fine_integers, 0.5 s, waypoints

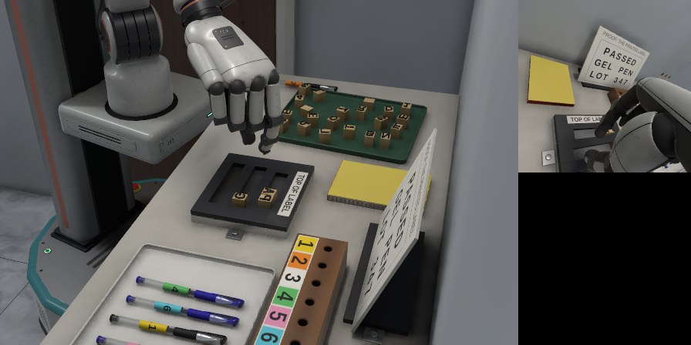R 548 -263 86, 10 -5 -99, 91 -39 11, 8, tips 29 42 177, 29 86 178, 7 57 90, -14 54 83, -30 53 78. Camera 1029 -981 598, -46 70 -55, 84 54 -2
54839,-26263,8588,25421,16806,859,836,2915,4199,17710,2939,8626,17766,734,5704,9049,-1413,5361,8327,-3027,5348,7774

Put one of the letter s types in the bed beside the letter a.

52413,-18356,8676,28936,9463,427,861,2891,4216,17664,2938,8583,17767,735,5706,9040,-1436,5360,8327,-2960,5363,7774
